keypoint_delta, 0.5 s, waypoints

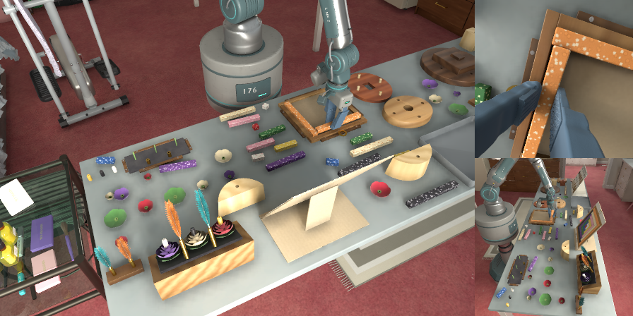R 286 830 943, 1 100 0, -42 1 91, 18. Base. Camera 860, -3 73 69, 100 5 0

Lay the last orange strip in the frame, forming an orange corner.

R501509497497500505502499494
